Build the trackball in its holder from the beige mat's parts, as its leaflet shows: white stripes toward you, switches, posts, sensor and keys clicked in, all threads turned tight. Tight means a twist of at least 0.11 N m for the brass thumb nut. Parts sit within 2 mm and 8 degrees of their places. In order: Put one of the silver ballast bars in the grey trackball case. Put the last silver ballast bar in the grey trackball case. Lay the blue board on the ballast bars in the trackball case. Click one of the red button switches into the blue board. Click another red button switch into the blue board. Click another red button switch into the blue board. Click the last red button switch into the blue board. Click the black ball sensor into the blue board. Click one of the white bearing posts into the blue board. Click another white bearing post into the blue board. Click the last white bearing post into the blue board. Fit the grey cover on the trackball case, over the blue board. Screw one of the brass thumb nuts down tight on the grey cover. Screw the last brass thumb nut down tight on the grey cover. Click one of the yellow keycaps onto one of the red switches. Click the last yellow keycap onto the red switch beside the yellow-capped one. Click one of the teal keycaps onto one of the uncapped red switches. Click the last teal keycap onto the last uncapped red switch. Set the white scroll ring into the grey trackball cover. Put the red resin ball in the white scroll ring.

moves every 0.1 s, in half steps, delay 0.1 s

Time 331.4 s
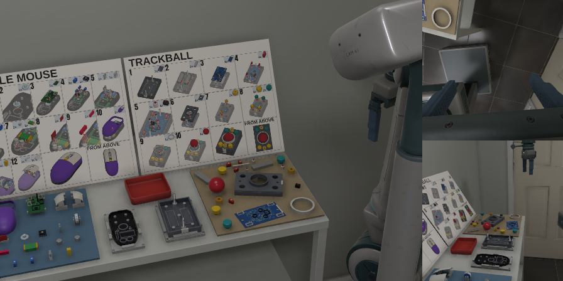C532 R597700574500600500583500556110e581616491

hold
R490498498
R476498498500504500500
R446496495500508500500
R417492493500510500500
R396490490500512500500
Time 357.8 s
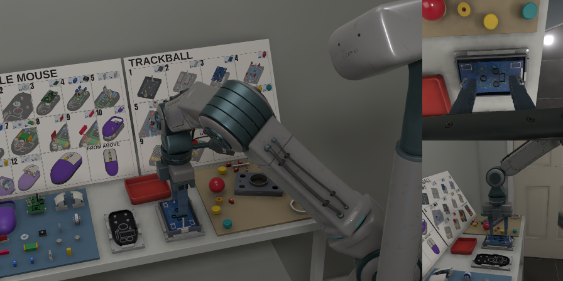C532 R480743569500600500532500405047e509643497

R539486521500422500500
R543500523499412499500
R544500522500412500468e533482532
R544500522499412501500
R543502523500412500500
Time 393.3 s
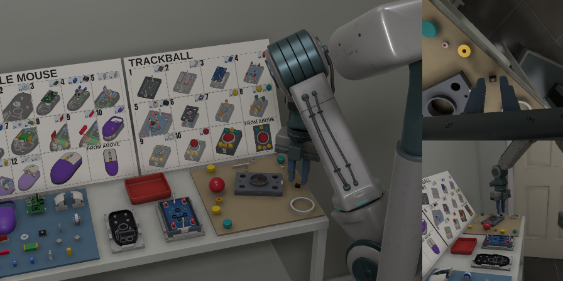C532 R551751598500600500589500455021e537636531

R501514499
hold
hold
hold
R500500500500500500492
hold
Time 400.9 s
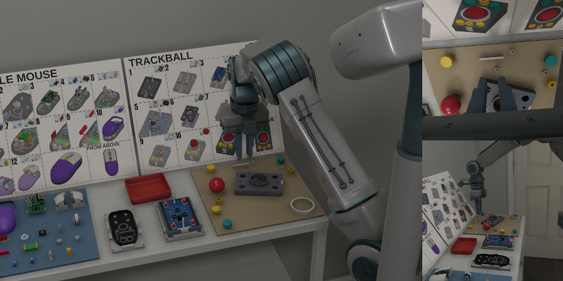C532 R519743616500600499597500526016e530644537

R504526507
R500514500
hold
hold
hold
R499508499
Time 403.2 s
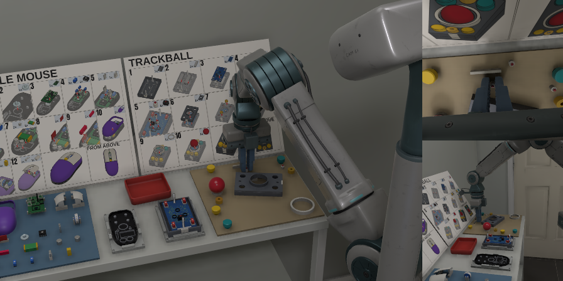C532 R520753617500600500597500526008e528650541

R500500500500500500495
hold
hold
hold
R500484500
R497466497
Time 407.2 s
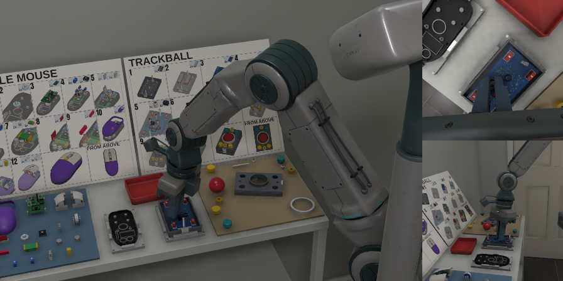C532 R476749566485599508550500587006e528632511

R500502500489500480500
R499502501492500483500
R497502503493500487500
hold
hold
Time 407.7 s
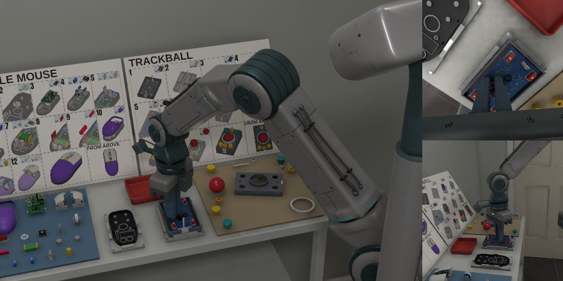C532 R476749567500600500550500587006e521637512

hold
R500504500
R500508500
R500512500
R500514500
R500514500
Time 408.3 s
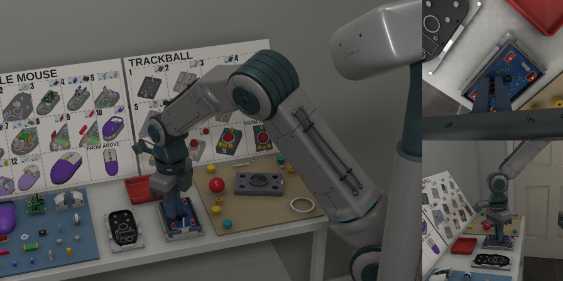C532 R476749567500600500550500587006e521637513

hold
hold
hold
R500506500
R500500500
hold
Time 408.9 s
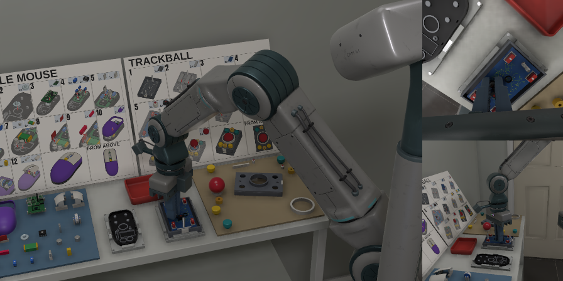C532 R476750567500600500550500587007e520638513

hold
hold
R500494500500500503500
R500488500501500504500
R500488500507500510500
R500492500509500516500
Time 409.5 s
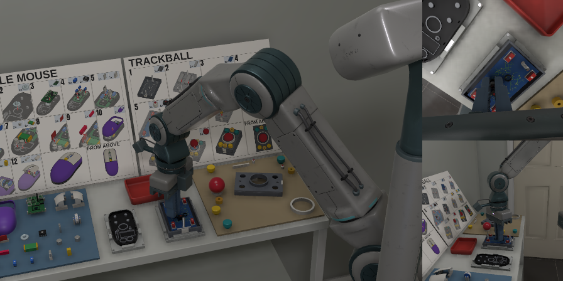C532 R476748567498600501550500587007e522637512

R500494500511500517500
R501494501511500517500
R500496500508500514500
R500496500505500512500
hold
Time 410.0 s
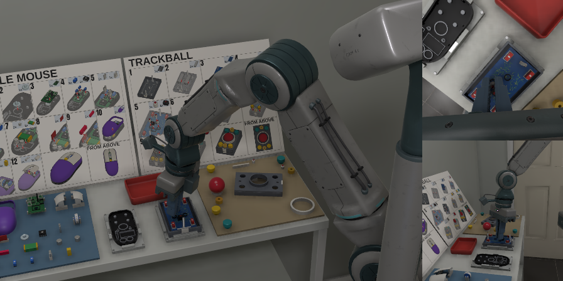C532 R476747567484598509550500587007e528632511

hold
hold
R500508500
R499514501e489506500
R499514501
R497510500
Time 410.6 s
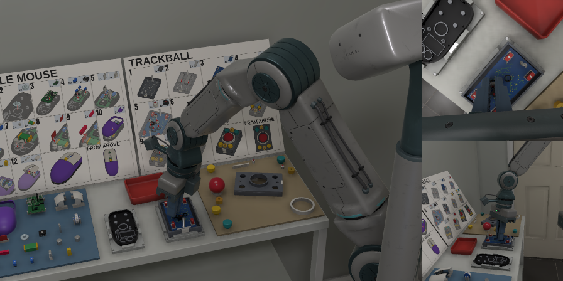C532 R476748567482598510550500587007e528632511

R500506500
hold
hold
R504502499
R506500497
R506500497496500493500
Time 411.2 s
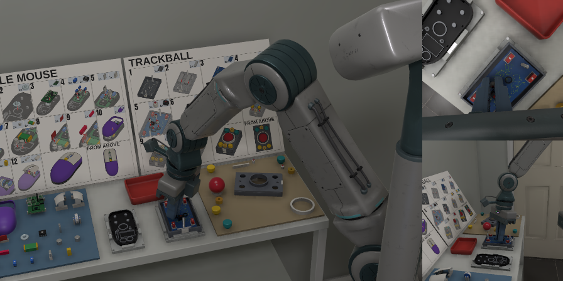C532 R476749567482598510550500587007e528632511

R504500499491500484500
R501502499489500480500
R500502500489500480500
R499502501492500483500
R497502503493500487500
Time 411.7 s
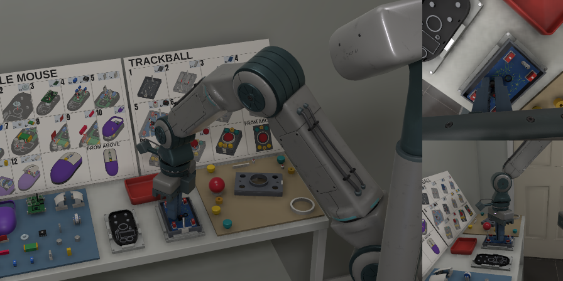C532 R476749567496600502550500587007e523635511

hold
hold
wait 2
R500504500
R500508500
R500512500
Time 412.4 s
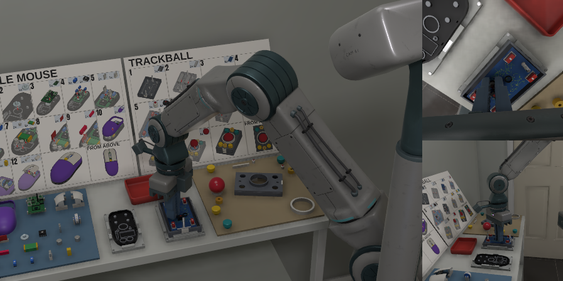C532 R476750567499600501550500587007e520638512

R500514500499500499500
hold
hold
R500508500
R500502500
R500500500
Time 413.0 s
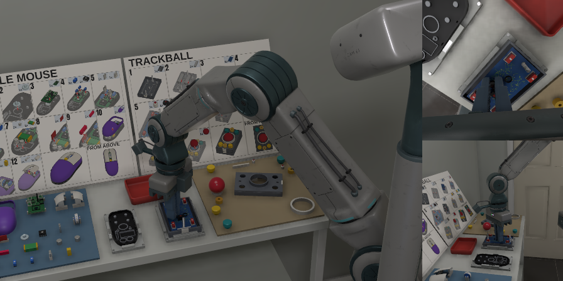C532 R476750567500600500550500587007e520638512

hold
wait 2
R500500500500500500510
R500500500500500500506
hold
hold
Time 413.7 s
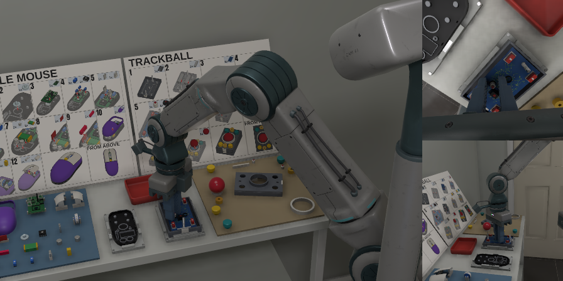C532 R476750567500600500550500587017e520638512

R500498500
R500490500
R500482500
R501480499
R506484497
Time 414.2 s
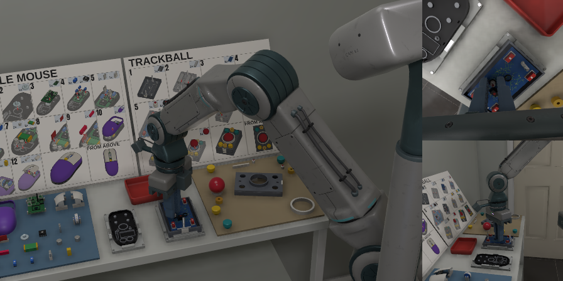C532 R476748567500600500550500587013e521637512

R504490499
hold
R500500500
hold
R500500500500500500487
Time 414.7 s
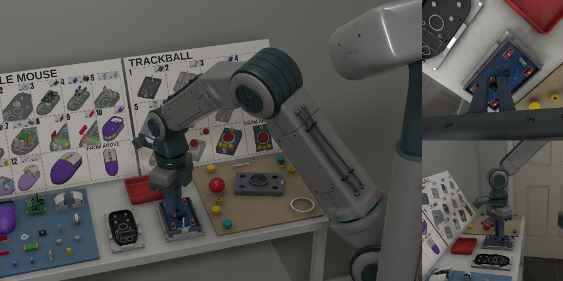C532 R476746566500600500550500587013e522636511

R500500500
hold
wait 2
R500504500
R500510500
R500514500
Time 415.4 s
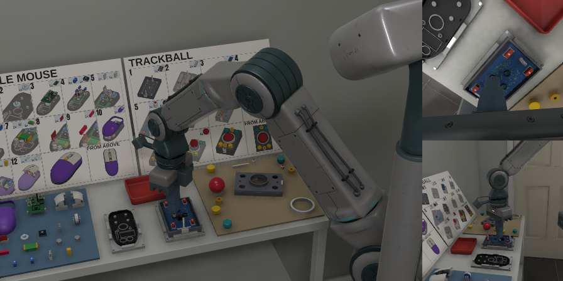C532 R476746566500600500550500587000e522636511

R500514500
R500512500
R500516500
hold
R501516499
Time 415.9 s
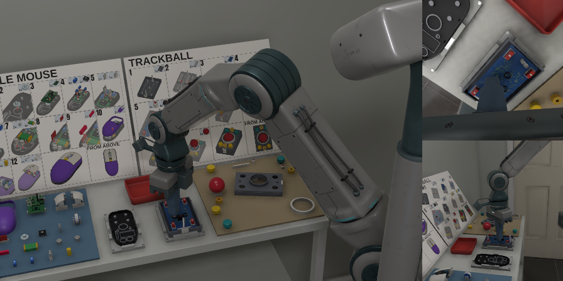C532 R476747567500600500550500587000e521637512

hold
hold
R500506500
R500500500
R500494500
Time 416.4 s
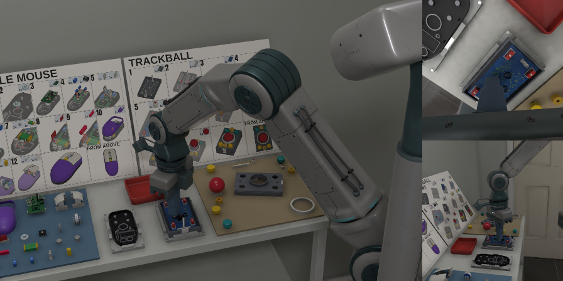C532 R476748566500600500550500587000e521637512

R500490500
hold
hold
hold
R503486503500502500500
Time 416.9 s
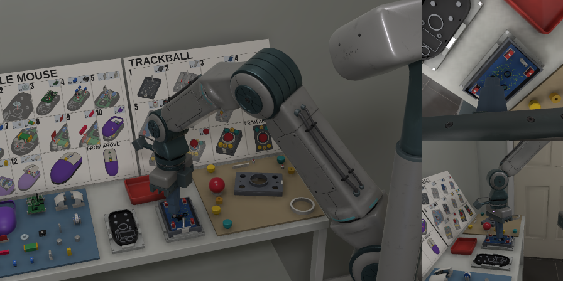C532 R476746566500600500550500587000e522636511

R508474509500504500500
R526474531500516500500
R545484554500528500500
R557494573500536500500e507504526
R562498579500538500517e504510531
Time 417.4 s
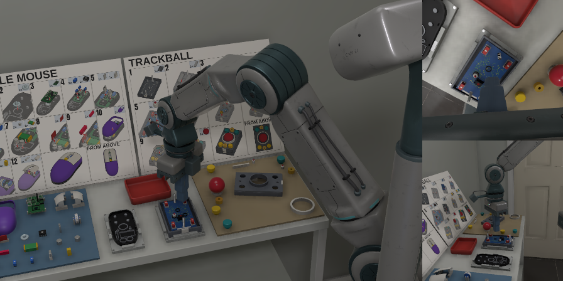C532 R483742574500600500561500579000e524635513

R563500580500538500500e503512535
R563500580500540500500
R565500582500540500500
R563500580500540500500
R565502579500540500500
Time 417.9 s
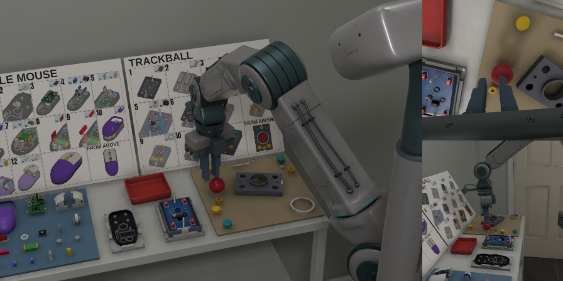C532 R499742595500600500585500553017e526638522

R565500579501540501500
R565500579500538500500
R563500580500538500500
R562502579501538499500
R559502573501536499500e505536547
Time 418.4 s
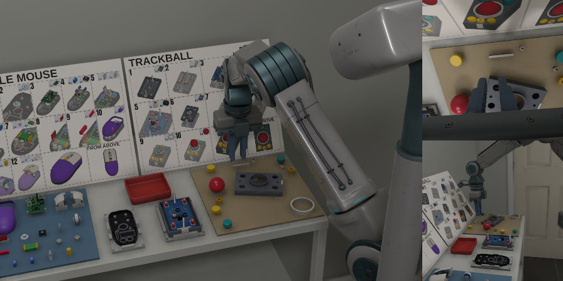C532 R516742615500600500598500520017e528644535

R547512557500530500500
R534524542500522500500
R517528525
R505522509501504501500
R500512500
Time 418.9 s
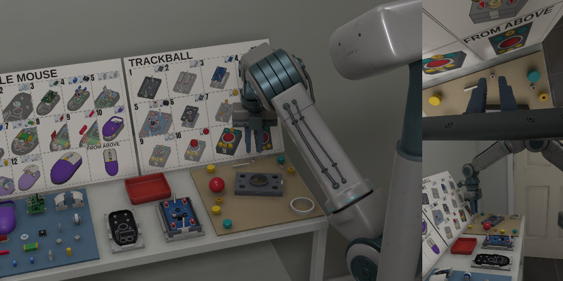C532 R526746627500600500600500500017e530653546

R501504499
hold
hold
R499510499
R500520500
R500530500
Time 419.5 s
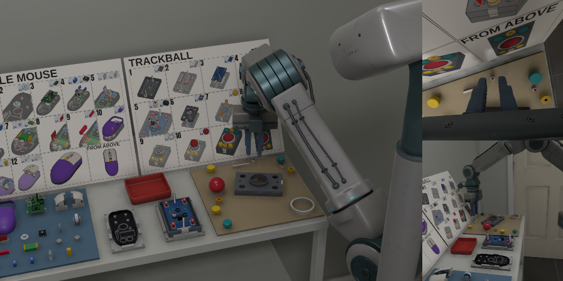C532 R526748626499600500600501500017e530653546

R500530500
R500526500
R500518500
R500510500
hold
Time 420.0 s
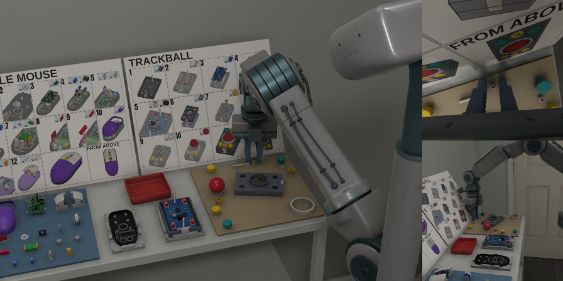C532 R525754626499600500600501500017e529656548

R500504500
hold
R500502500
R500498500
R500492500
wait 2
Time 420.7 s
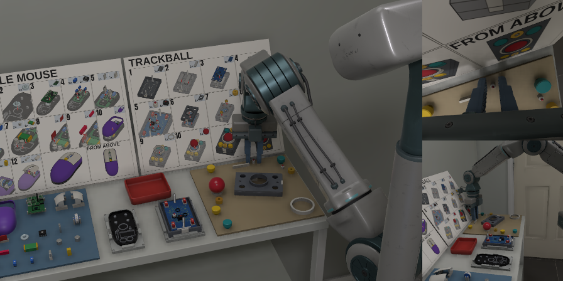C532 R525754626499600500600501500017e529656548

hold
R500500500500500500492
hold
hold
hold
R501500499500500500492
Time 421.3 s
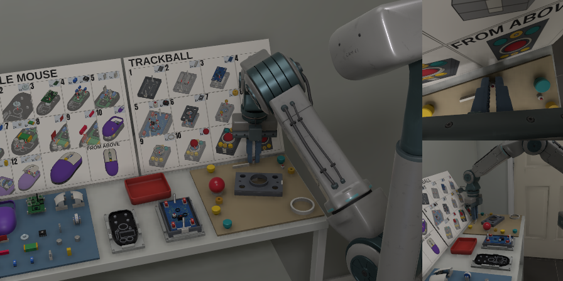C532 R525753626499600500600501500008e529655548

hold
R500498500
hold
hold
hold
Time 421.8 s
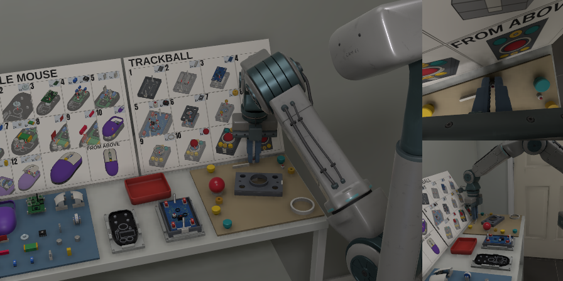C532 R525753626499600500600501500007e529655548

R500488500
R499470499
R492446488501502499500
R483436472503508497500
R462452448504514496500
R446478427506518495500e463466425
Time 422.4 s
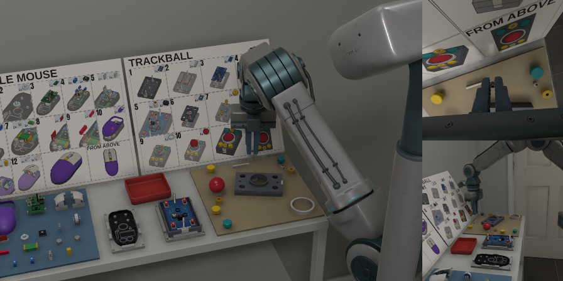C532 R524744624500600501600500498007e529650543

R440494417507522496500e459470418
R440498414507522496500
R441498416507522496500
R440500417509522498500
R438500416509522498500
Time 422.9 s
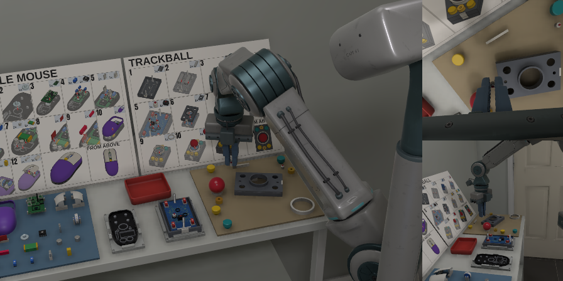C532 R509741604504600507598497479007e520642522

R441498416509522498500
R440498417509522498500
R440498417509522498500e473500418
R441500418507522499500e472504420
R445502423507520499500e477508426
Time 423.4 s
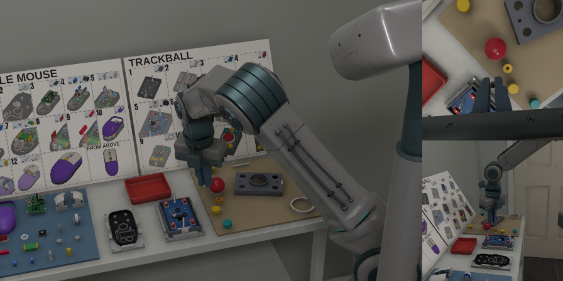C532 R493741582508599514592498460007e514639502

R457514439507516499500
R472526458504510499500
R484530480503506500500
R495524494
hold
